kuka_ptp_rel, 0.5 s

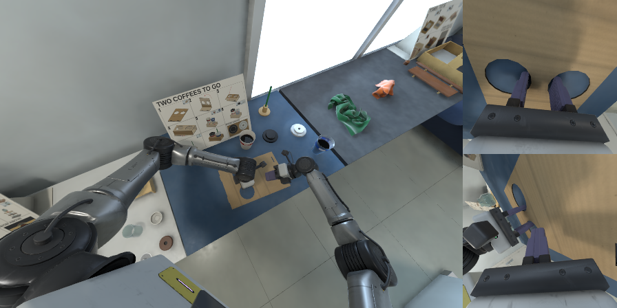R joints 48 17 -69 65 104 -75 -2, 493 -6 827, -43 65 -63, 35 -53 -78, 0. L joints 47 28 -82 100 51 -84 33, 421 88 792, 0 0 -100, -62 -78 0, 39. Torso joints 395. Base. Camera 213 32 1523, 38 22 -90, 51 -86 0

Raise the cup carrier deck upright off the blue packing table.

R: PTP_REL {A1 0.00, A2 -0.06, A3 0.03, A4 -0.34, A5 0.02, A6 -0.08, A7 -0.28}
R: GRIP(1.0)
L: PTP_REL {A1 0.51, A2 4.53, A3 -1.58, A4 4.51, A5 0.57, A6 1.23, A7 -7.68}
L: GRIP(34.5)
